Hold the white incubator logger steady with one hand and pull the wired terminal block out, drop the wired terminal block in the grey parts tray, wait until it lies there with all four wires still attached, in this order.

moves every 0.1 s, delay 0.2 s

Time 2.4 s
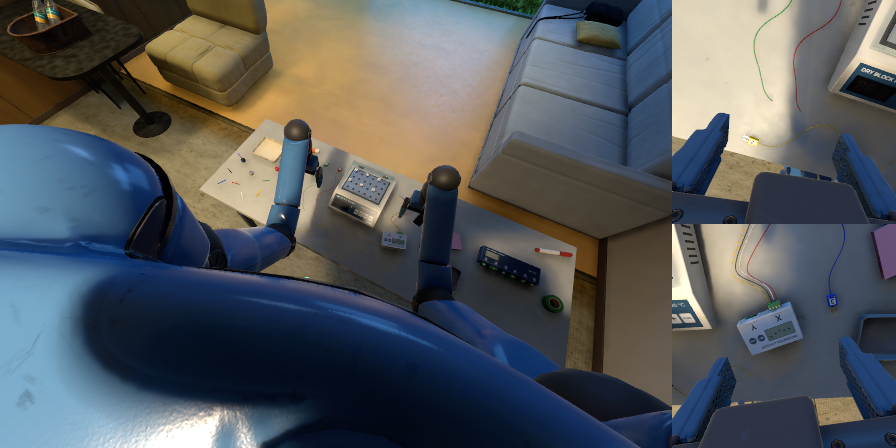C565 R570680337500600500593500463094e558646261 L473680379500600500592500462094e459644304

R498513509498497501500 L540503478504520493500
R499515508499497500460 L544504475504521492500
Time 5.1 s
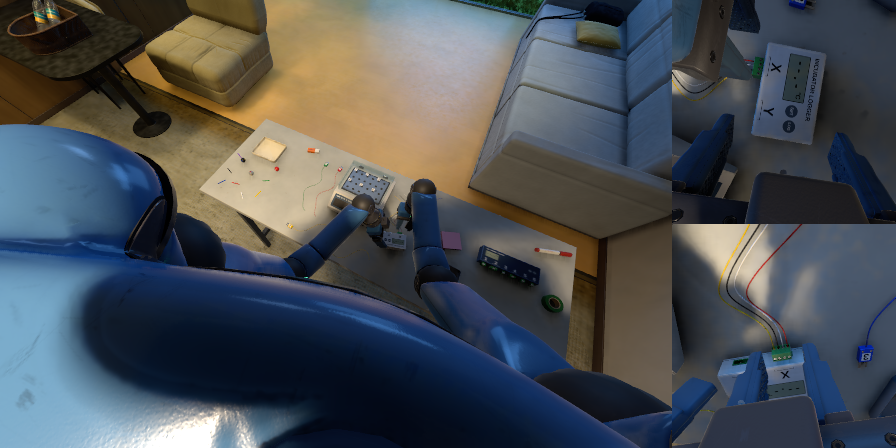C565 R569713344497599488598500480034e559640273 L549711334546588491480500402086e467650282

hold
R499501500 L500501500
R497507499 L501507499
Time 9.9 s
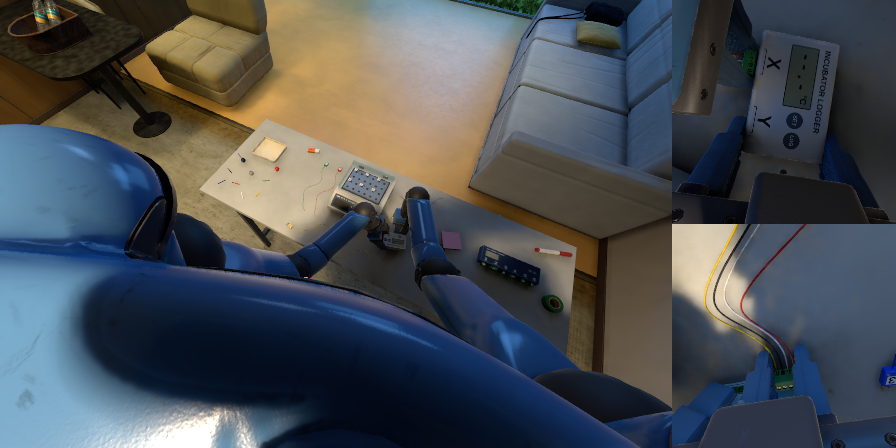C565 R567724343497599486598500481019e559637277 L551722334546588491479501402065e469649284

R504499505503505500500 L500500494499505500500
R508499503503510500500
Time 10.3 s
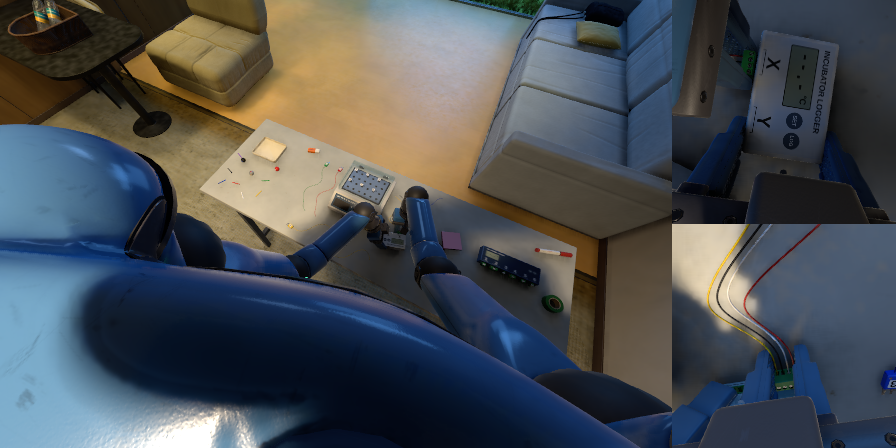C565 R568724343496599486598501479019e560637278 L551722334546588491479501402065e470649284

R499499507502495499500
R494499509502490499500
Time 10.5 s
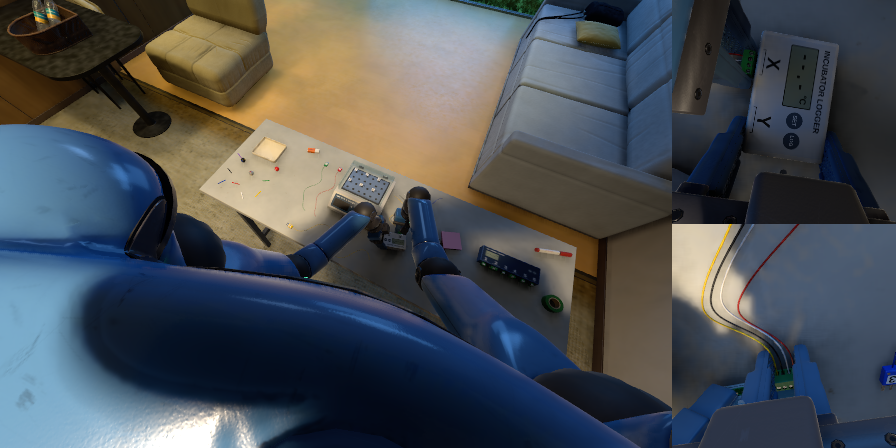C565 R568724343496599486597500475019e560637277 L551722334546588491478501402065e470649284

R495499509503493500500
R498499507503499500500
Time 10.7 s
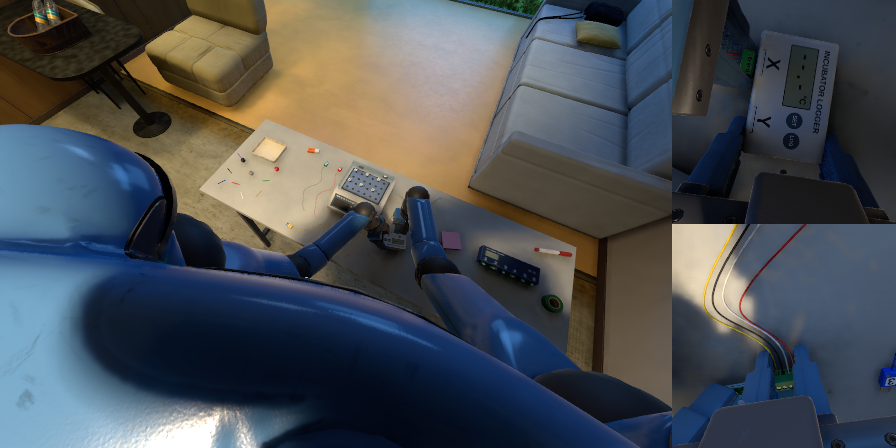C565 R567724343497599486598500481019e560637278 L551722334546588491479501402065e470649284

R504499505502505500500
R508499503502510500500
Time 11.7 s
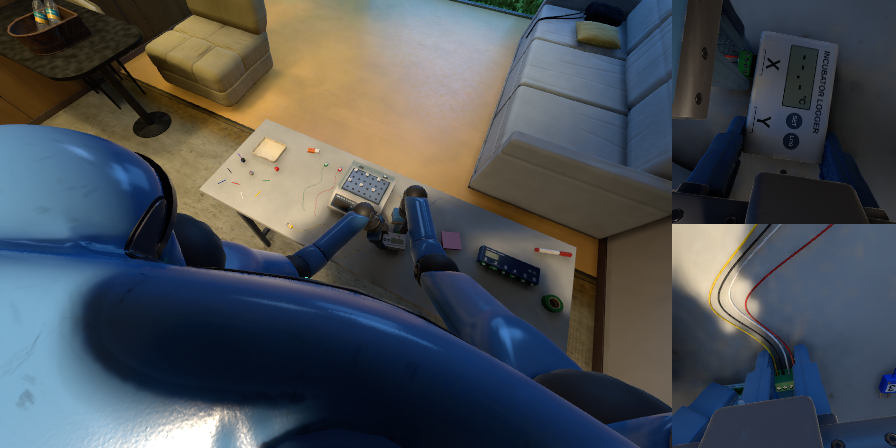C565 R567724344498599486599500485019e559636279 L551722334546588492479501402065e469650284

R507499501501509500500
R502500499500502500500
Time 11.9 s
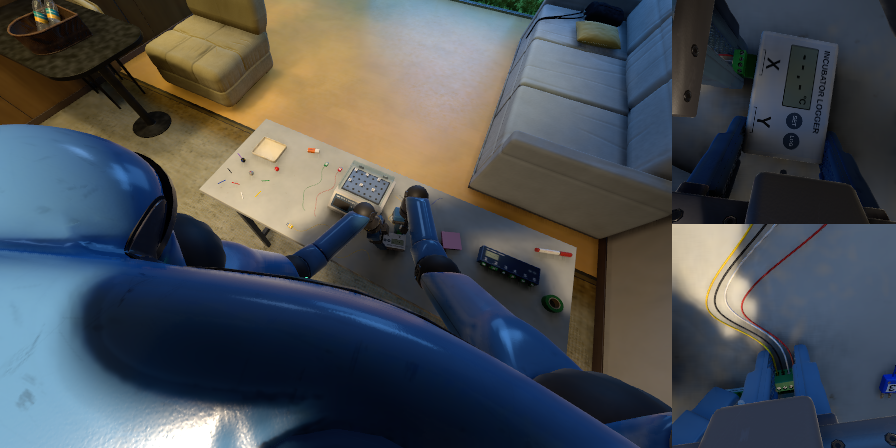C565 R568724345497599488598500479019e560636278 L551722333546588490477501403065e469649283

R496499502500494500500
R491500503500488500500
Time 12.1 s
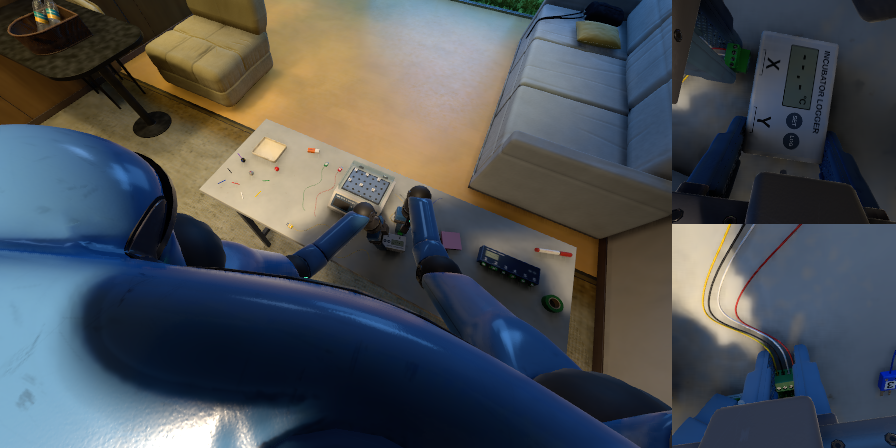C565 R569724345496599488597501474019e560636278 L551722333546588489476501403065e469649284

R493500503500491499500
R499499501500498499500
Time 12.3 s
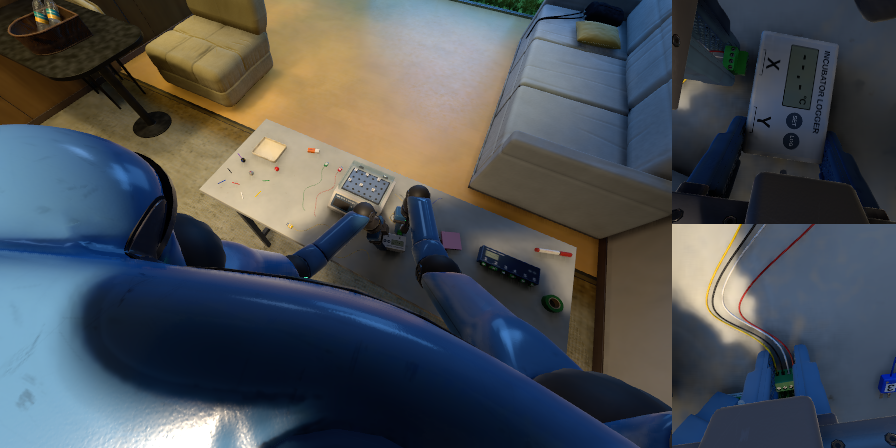C565 R568724345497599488598501481019e560636279 L551722333546588489476501403065e469649284

R505499499500507500500
R509500497500512501500
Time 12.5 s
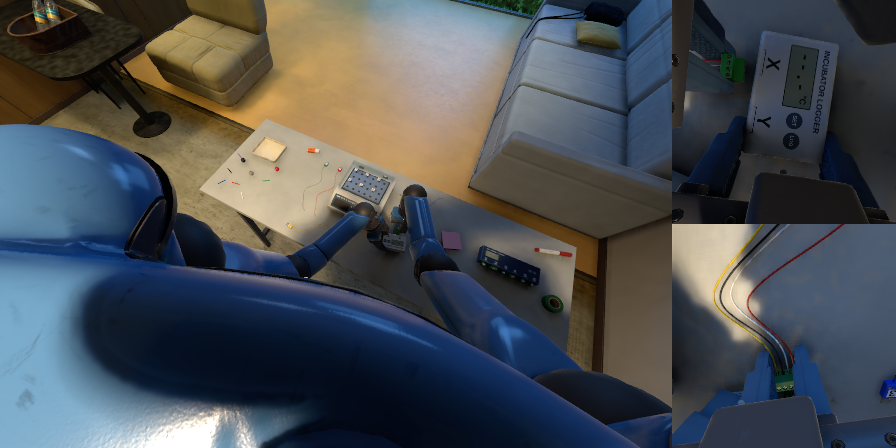C565 R567724346499599488599500486019e559636279 L551722332546588489476501403065e470649284

R507500498500508500500
R503500499500503500500
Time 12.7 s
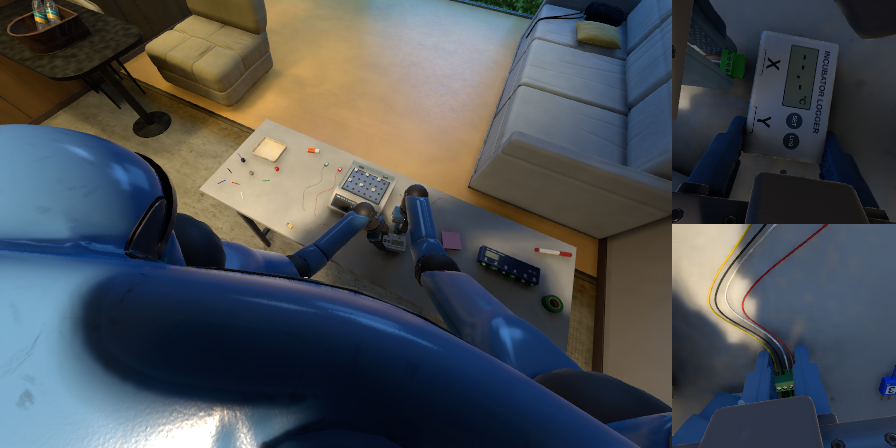C565 R568724346497599488598500479019e560636279 L551722332546588489476501403065e470649284

hold
hold
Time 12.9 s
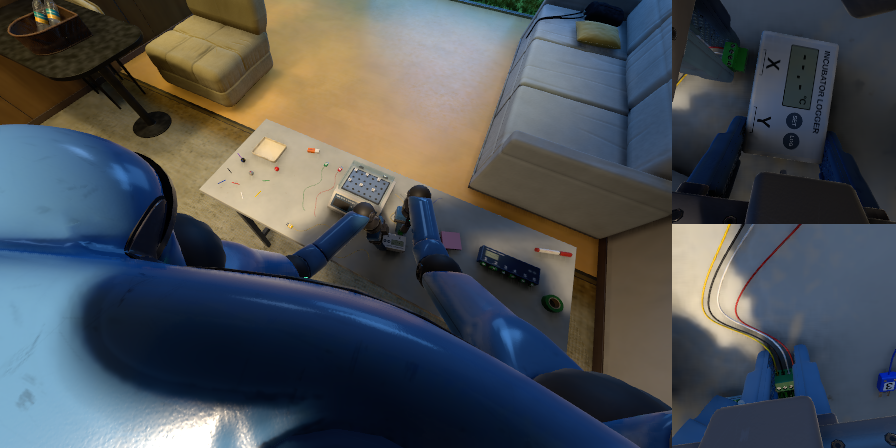C565 R569724345497599488597500474019e560636279 L550722332546588489476501403065e469649284

hold
R500499503 L500500499500500500529
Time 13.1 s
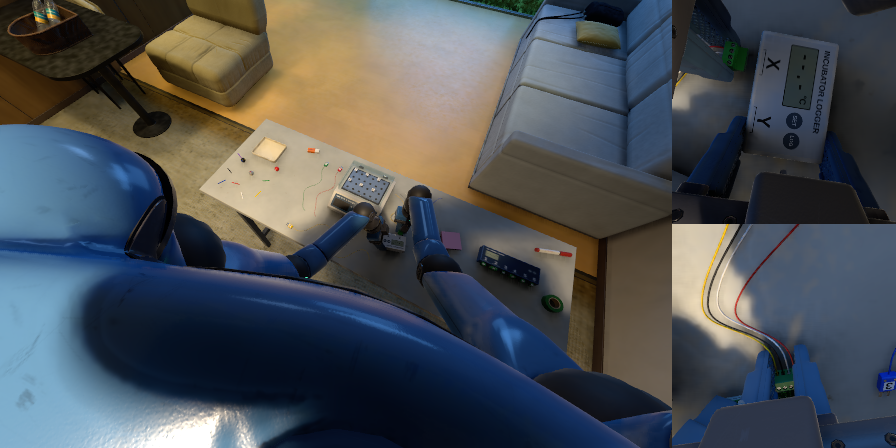C565 R570724345496599488597500474019e561636279 L551722332546588489476501403065e469649284

R501497505 L499498500
R501487503 L496488501500500501500
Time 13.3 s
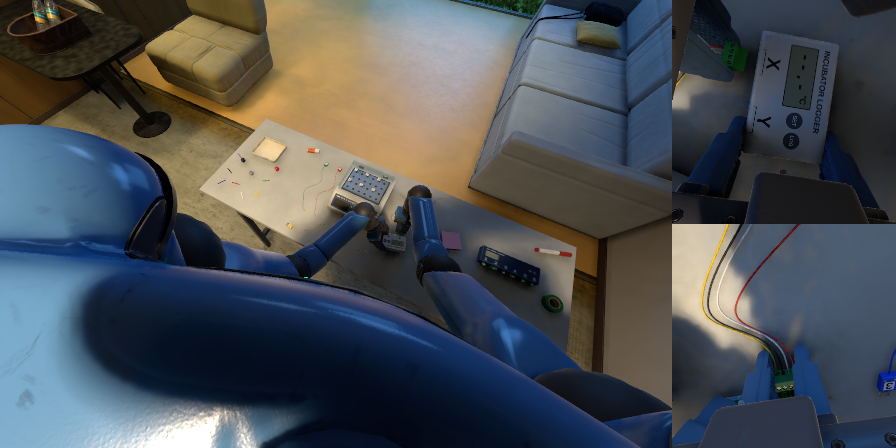C565 R570724345496599488597500474019e561636279 L551722332546588489476501403065e469649284

R502476499500501500500 L492476503500500503500
R506463495500504500500 L487464505501500508500
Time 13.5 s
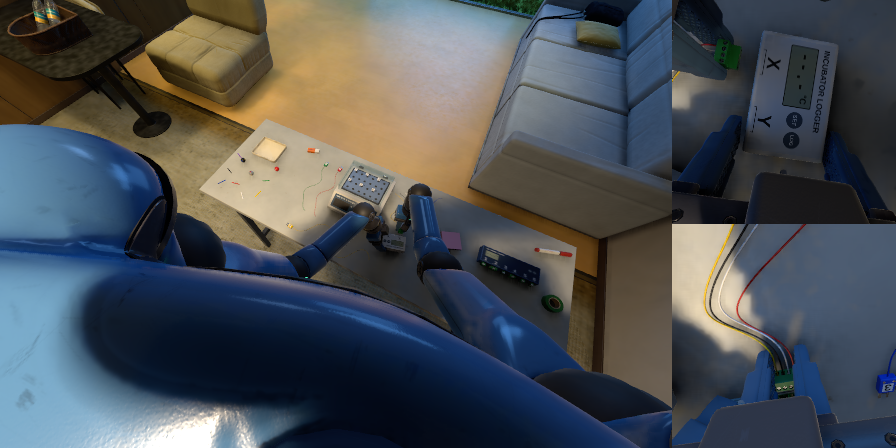C565 R570723347496599488597500474019e561635280 L550721332546588489476501403081e469650283

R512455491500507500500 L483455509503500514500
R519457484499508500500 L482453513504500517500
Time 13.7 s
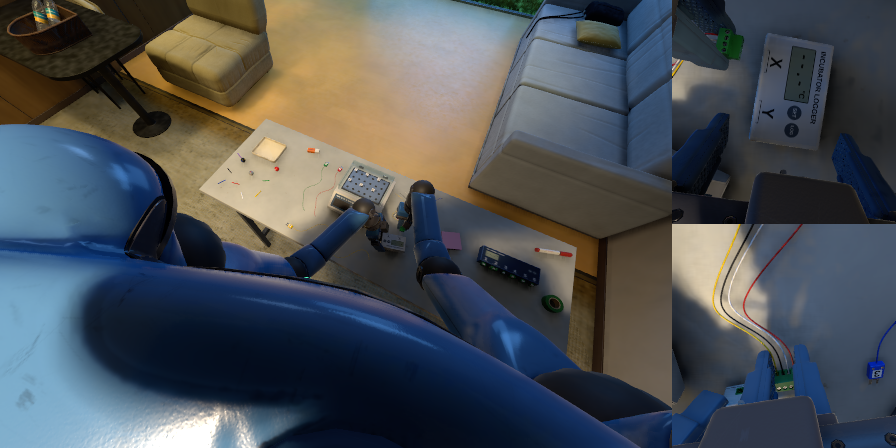C565 R570716346496599489596500473019e561637277 L548715333543590490476500403094e468650282

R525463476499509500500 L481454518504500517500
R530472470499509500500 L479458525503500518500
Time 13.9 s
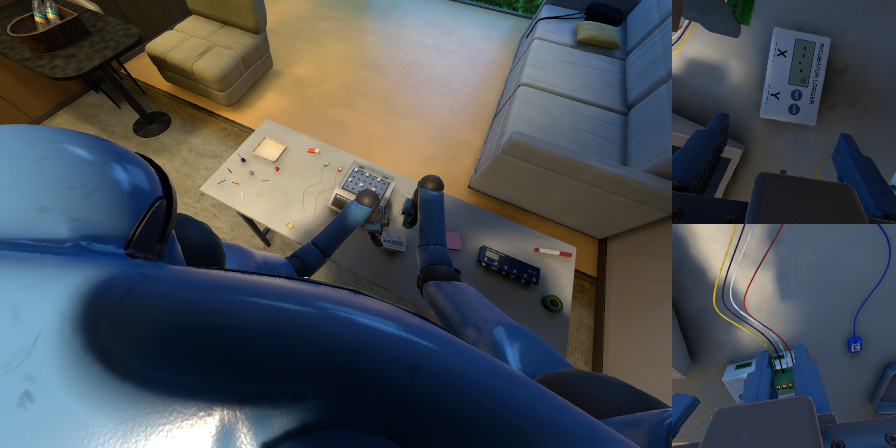C565 R574706344496599489594501467019e561640273 L544704336532594493476501403094e469650283

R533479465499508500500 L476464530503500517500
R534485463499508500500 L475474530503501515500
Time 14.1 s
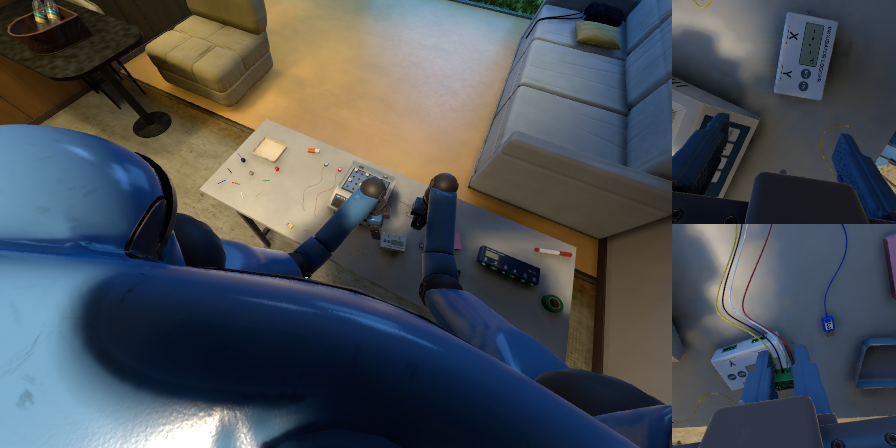C565 R580698338495599490592501460019e563642268 L540694340520598496476501403094e471649285

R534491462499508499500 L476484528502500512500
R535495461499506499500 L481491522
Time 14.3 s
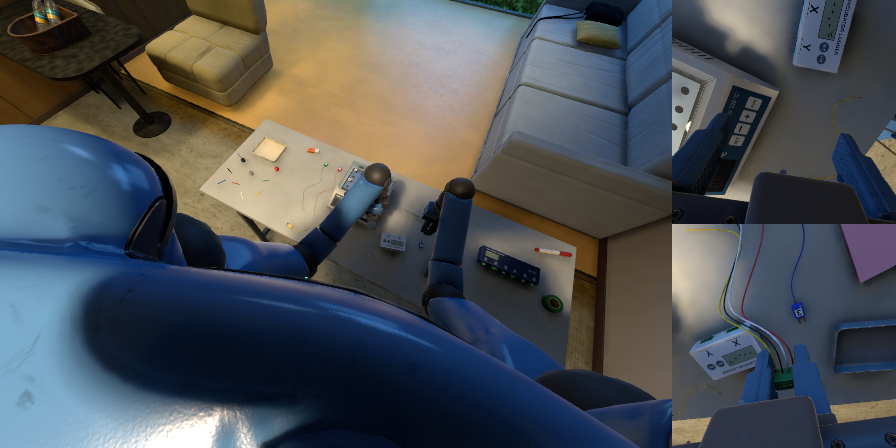C565 R587694330494599490589501455019e564645262 L534687347508600498476500403094e475647290

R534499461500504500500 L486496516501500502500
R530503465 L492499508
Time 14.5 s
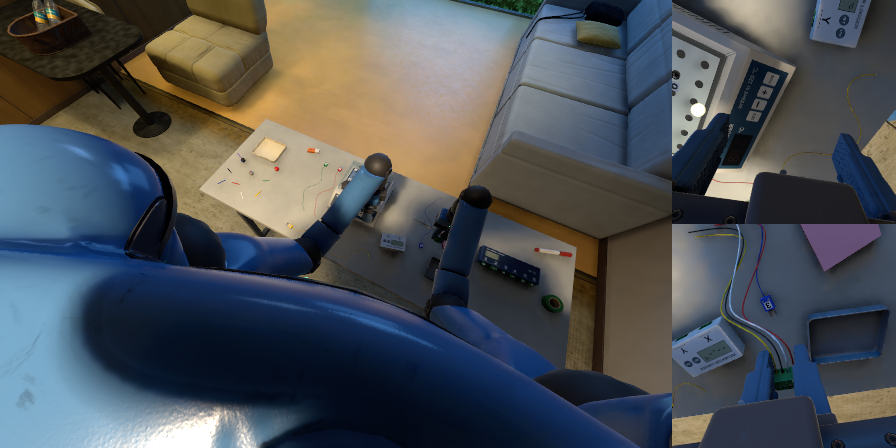C565 R594693321494599490587500450019e565647257 L529684353501600499476499403094e477645294

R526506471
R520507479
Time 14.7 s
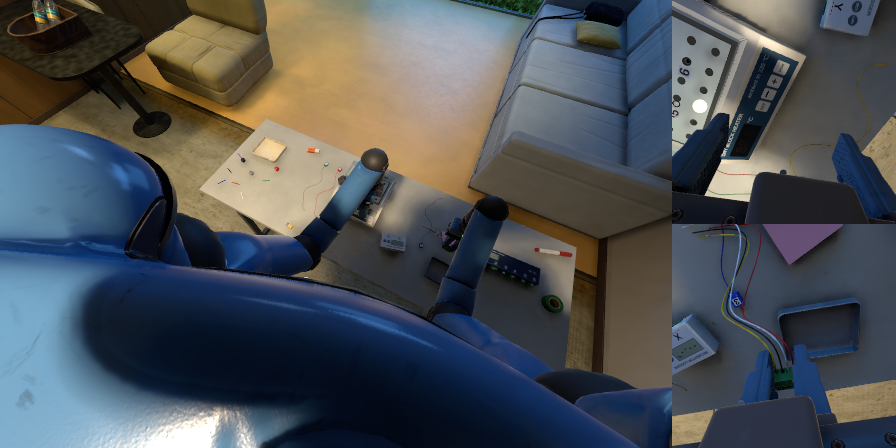C565 R601693313493599490585501448019e566648251 L527684356500600500476500403094e477644296

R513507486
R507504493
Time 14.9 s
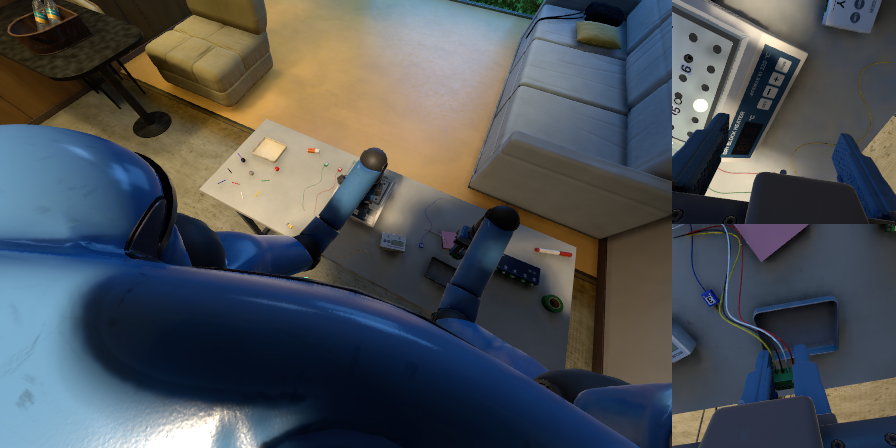C565 R607694307493599490585501448019e567649248 L527684356500600500476500403094e477644296

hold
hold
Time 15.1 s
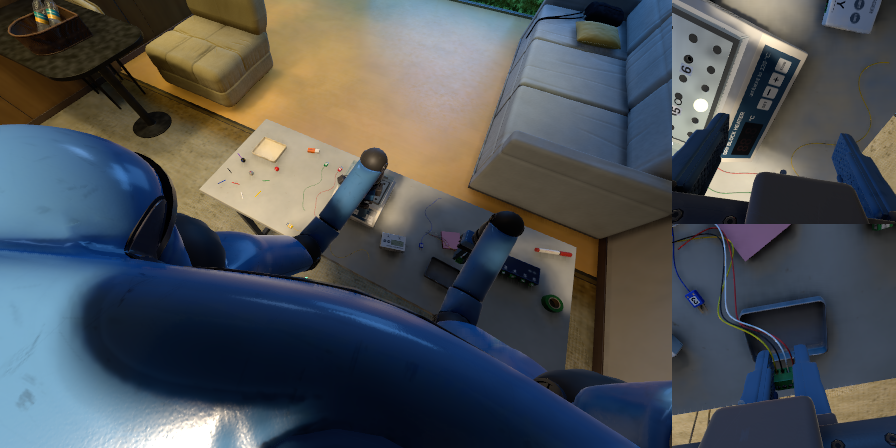C565 R609696305493599490585500448019e567649247 L527684356500600500476500403094e477644296

hold
R496508495
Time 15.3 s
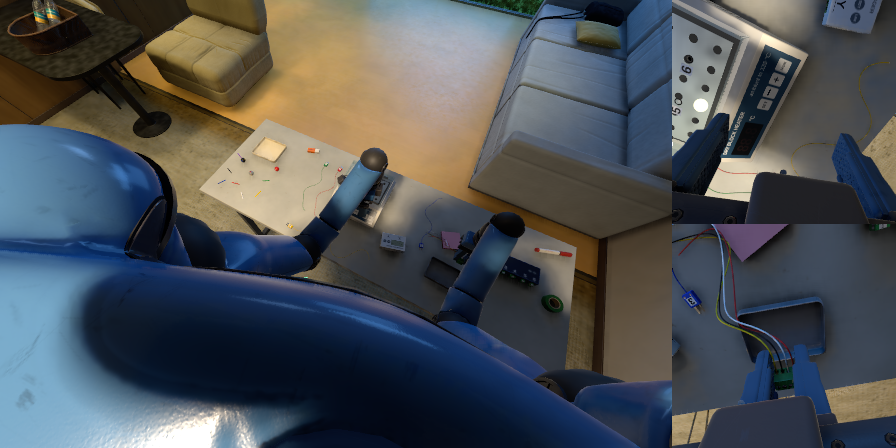C565 R609696304494599490585500448019e567649246 L527684356500600500476500403094e477644296

R493518489
R490528486
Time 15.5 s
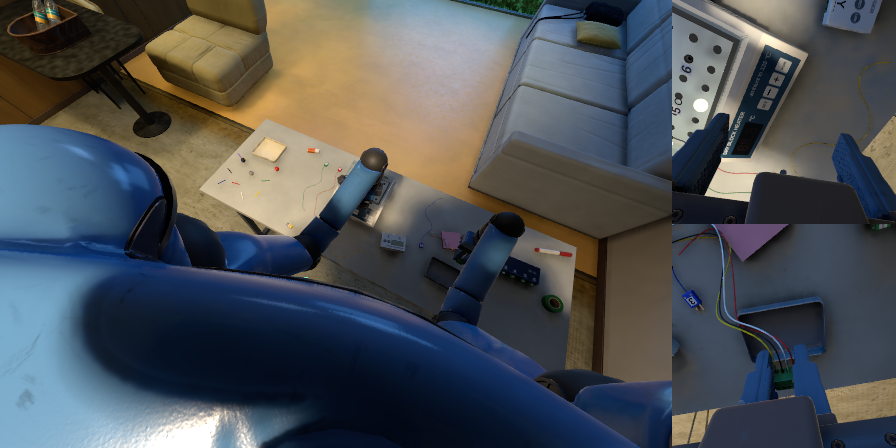C565 R609696304494599490585500448019e567649246 L527684356500600500476500403094e477644296

R490535486
R492536488
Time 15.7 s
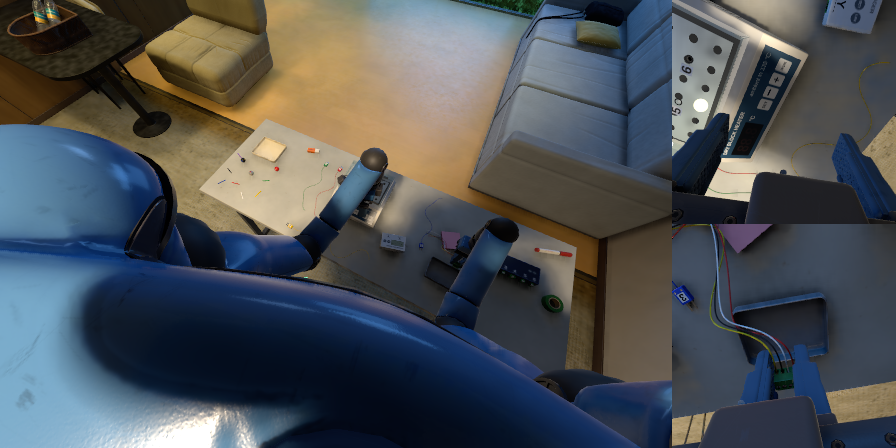C565 R607701301494599490585500448019e565650244 L527684356500600500476500403094e477644296

R495533492
R498527496
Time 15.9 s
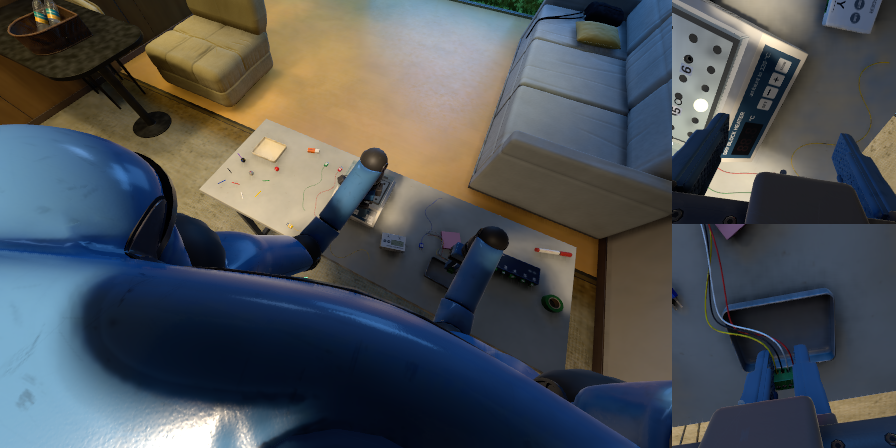C565 R605710299493599490585500448019e563651240 L527684356500600500476500403094e477644296

R499521498
R499514499
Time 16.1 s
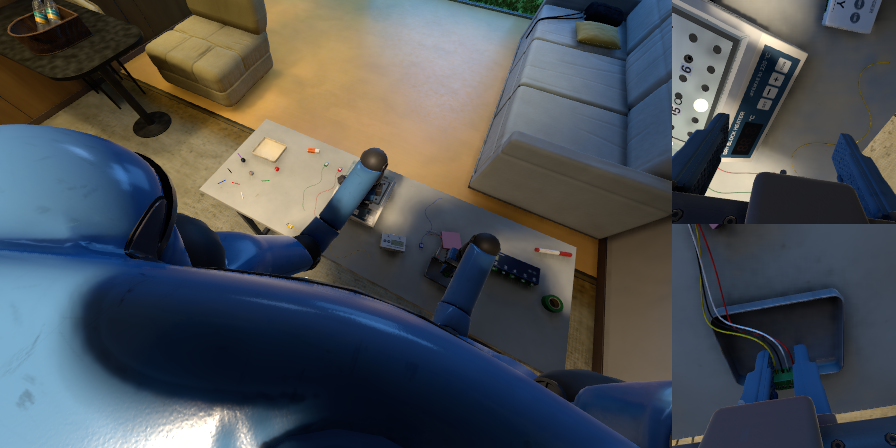C565 R604717297493599490585500448019e562651239 L527684356500600500476500403094e477644296

R499509500
R500504500
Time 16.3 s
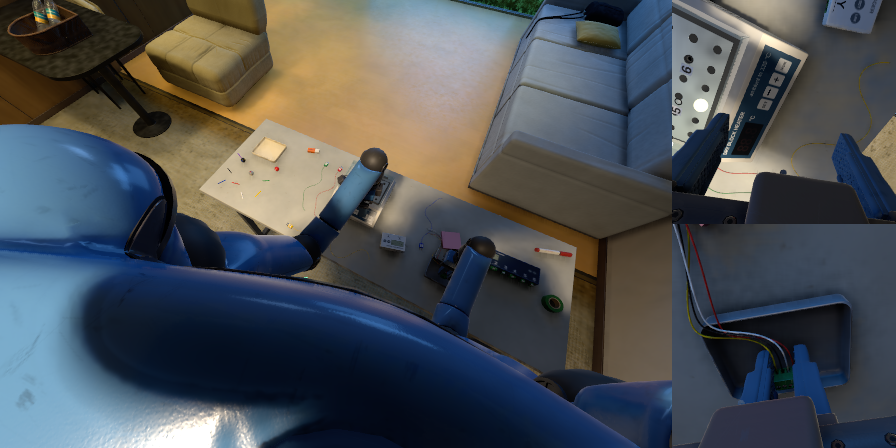C565 R604721297494599490585500448019e561651238 L527684356500600500476500403094e477644296

R500501500
R500500500499501500500
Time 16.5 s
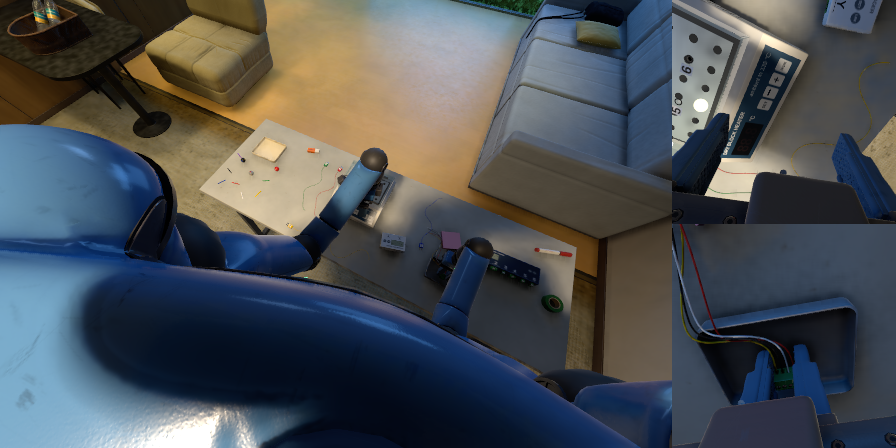C565 R604723297494599490585500448019e561651239 L527684356500600500476500403094e477644296

hold
R500499500500500500500
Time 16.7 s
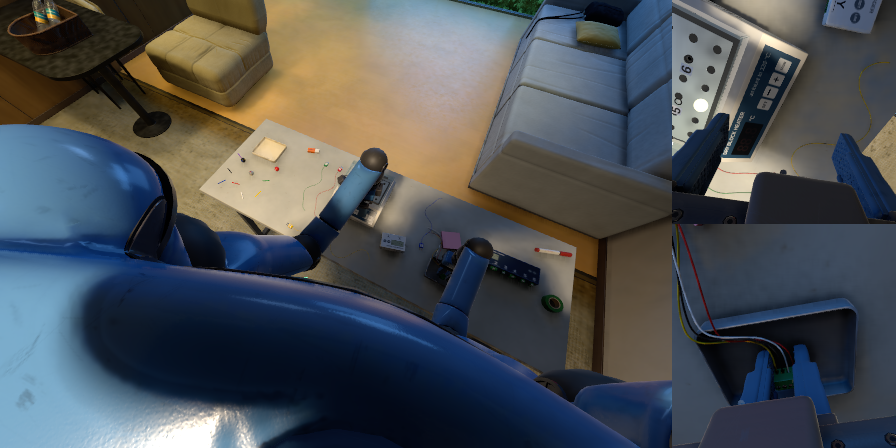C565 R604723297494599490585500448019e562651239 L527684356500600500476500403094e477644296

hold
R500500499500500500517
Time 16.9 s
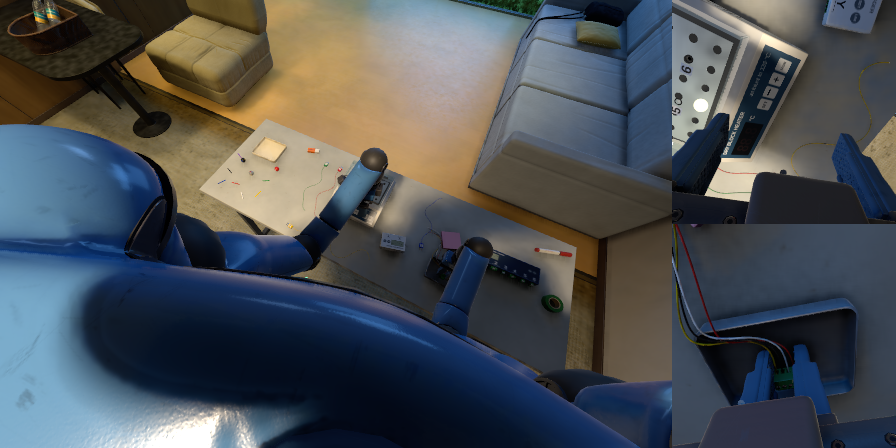C565 R604723297494599489585500447019e562651239 L527684356500600500476500403094e477644296

hold
hold
hold
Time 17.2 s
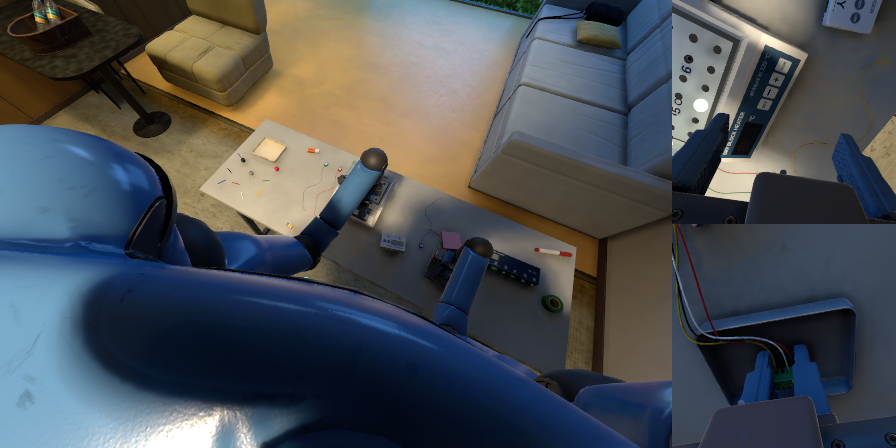C565 R604723297494599489585500447019e562651239 L527684356500600500476500403094e477644296

hold
hold
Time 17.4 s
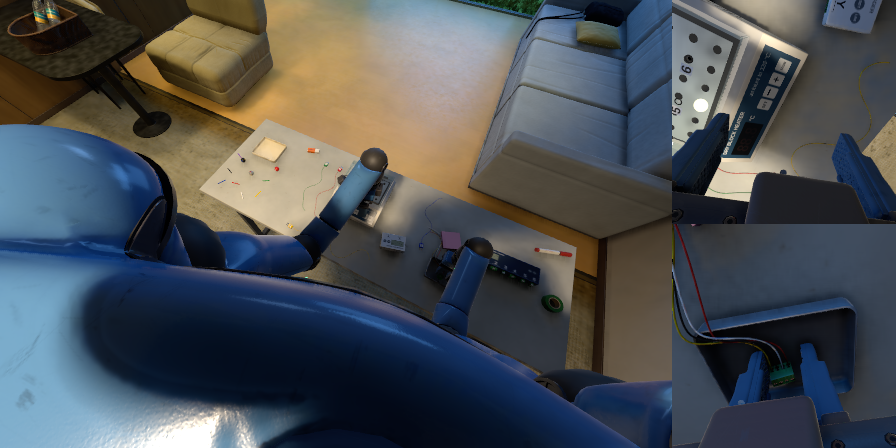C565 R604723297494599489585500447036e562651239 L527684356500600500476500403094e477644296

R500498500
R500493500
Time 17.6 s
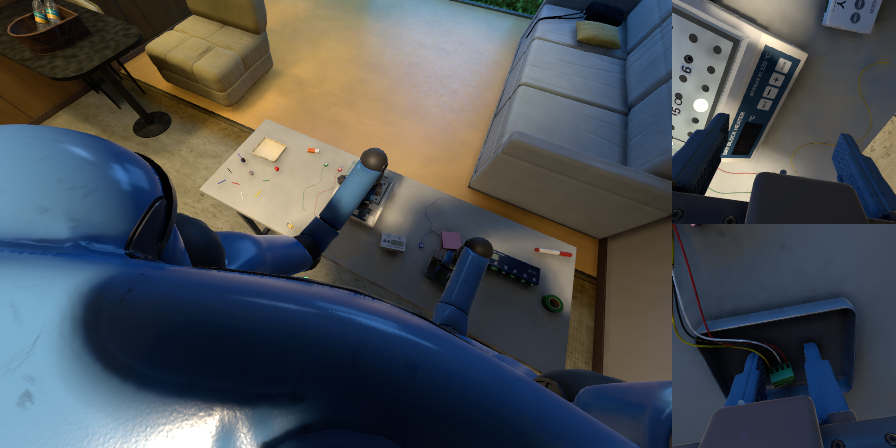C565 R604723297494599489585500447036e562651239 L527684356500600500476500403094e477644296

R500486500501499500500
R501477500
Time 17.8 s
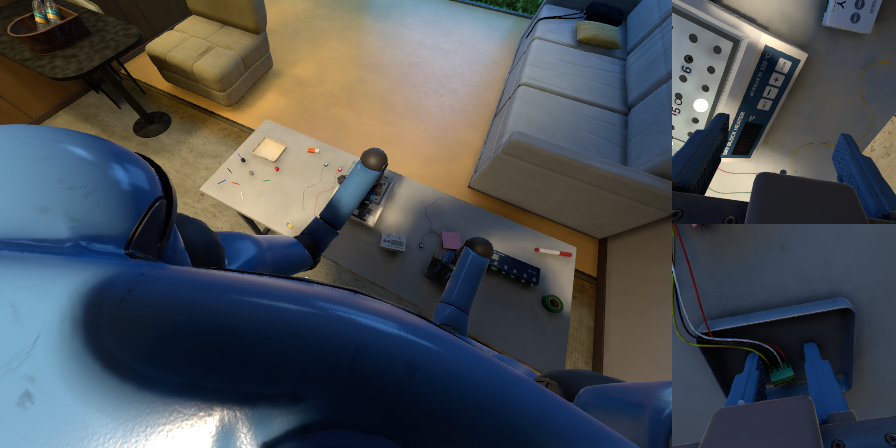C565 R604722297494599489585500447036e562651239 L527684356500600500476500403094e477644296

R501470500
R501464502
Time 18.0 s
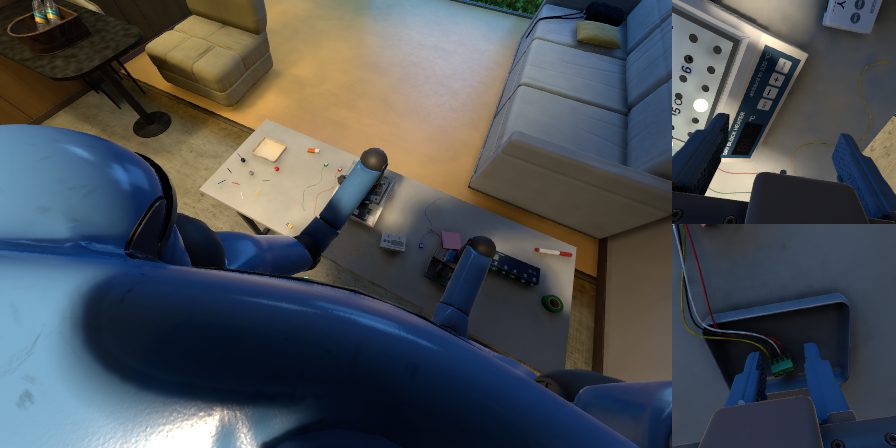C565 R604718297494599490585500448036e561651238 L527684356500600500476500403094e477644296

R501462503
R502465504
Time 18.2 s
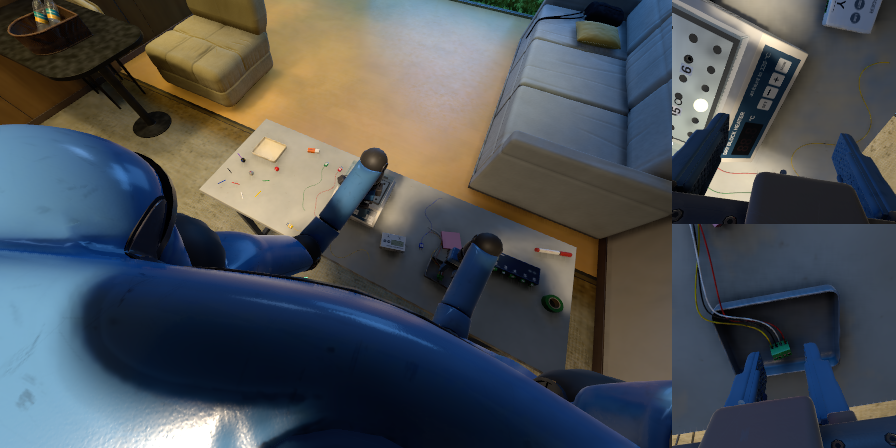C565 R604711297494599490585500448036e561652238 L527684356500600500476500403094e477644296

R502472504
R501484502
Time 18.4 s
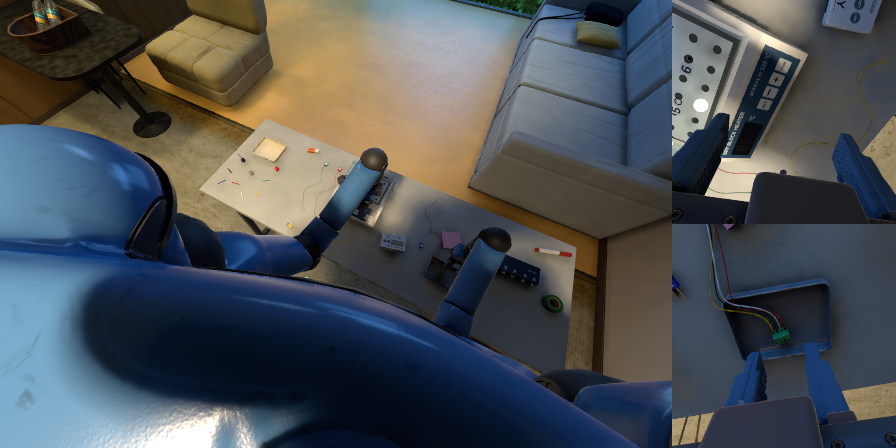C565 R604702298494599490585500448036e561651239 L527684356500600500476500403094e477644296

hold
R500499500
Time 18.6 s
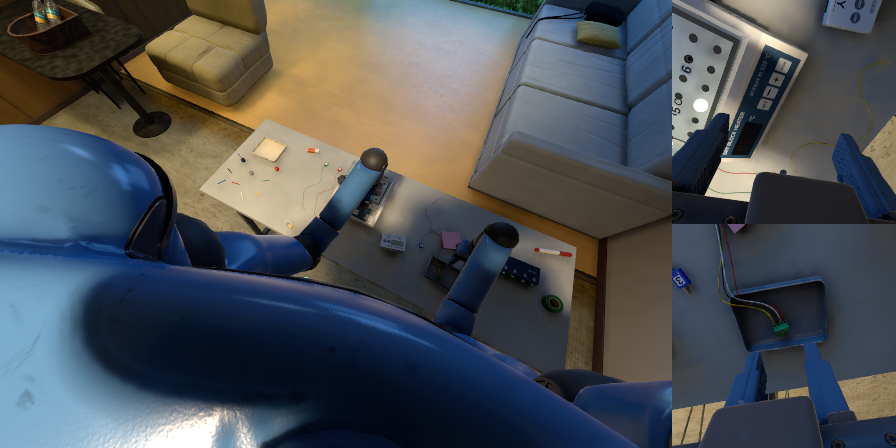C565 R605697298494599490585500448036e562651240 L527684356500600500476500403094e477644296

hold
hold
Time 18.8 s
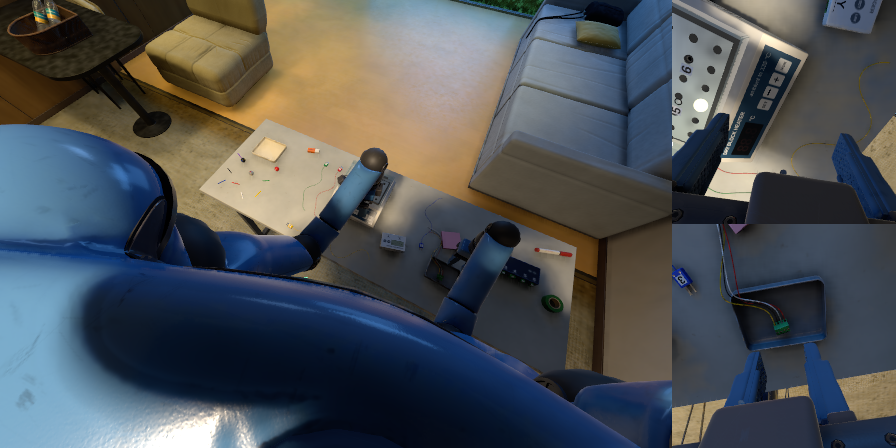C565 R605697298494599490585500448036e562651240 L527684356500600500476500403094e477644296

hold
hold
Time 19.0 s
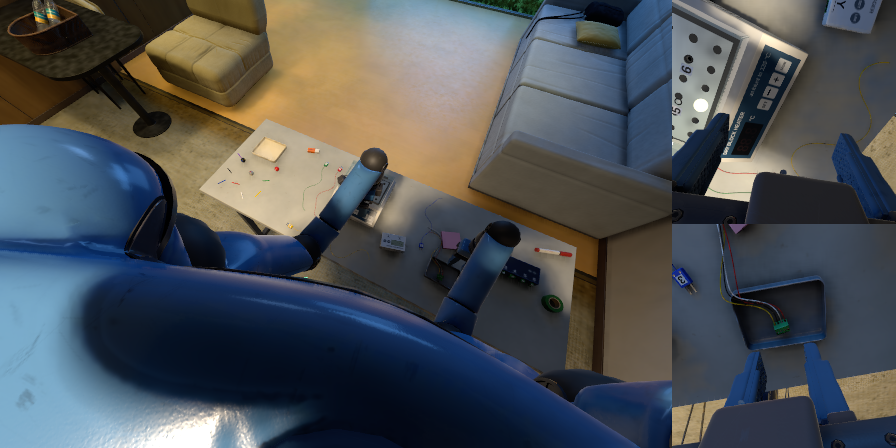C565 R605697299494599490585500448036e563651240 L527684356500600500476500403094e477644296

hold
hold
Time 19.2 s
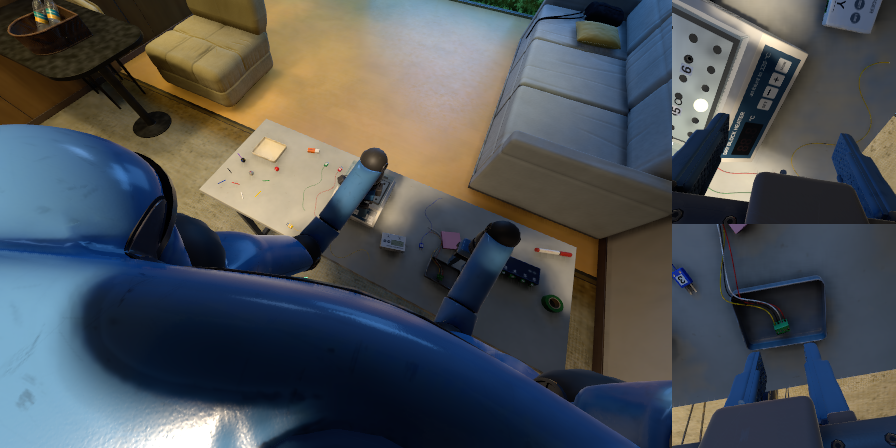C565 R605697298494599490585500448036e563651240 L527684356500600500476500403094e477644296

hold
hold
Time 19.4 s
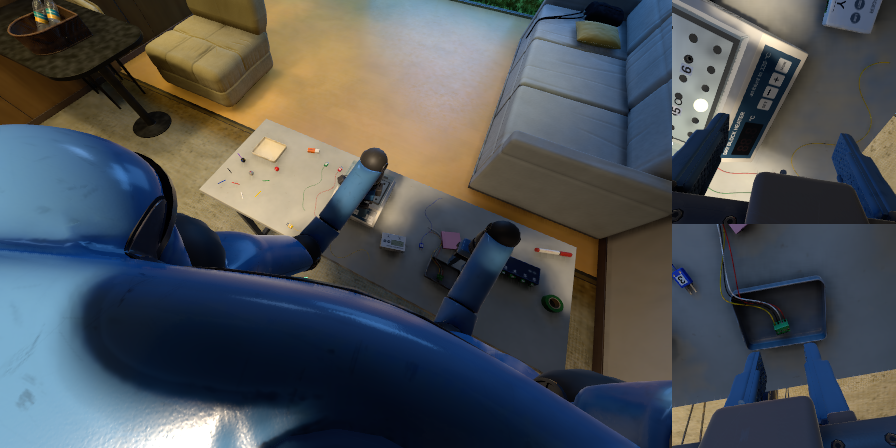C565 R605697298494599490585500448036e563651240 L527684356500600500476500403094e477644296

hold
hold
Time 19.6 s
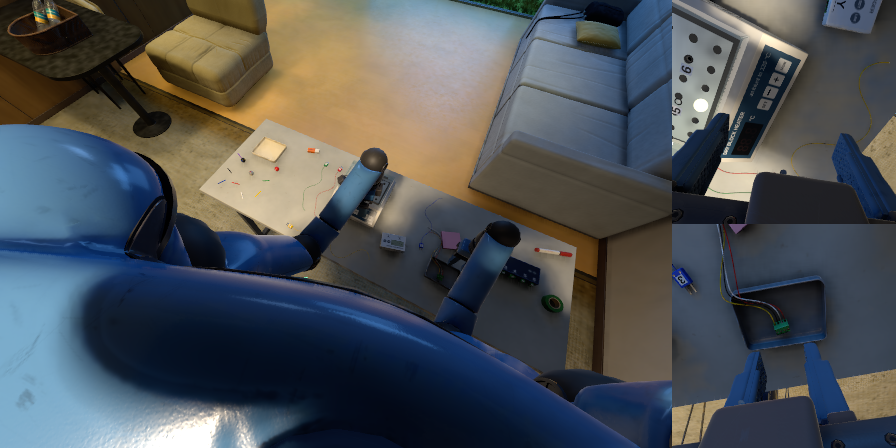C565 R605697299494599490585500448036e563651240 L527684356500600500476500403094e477644296

hold
hold
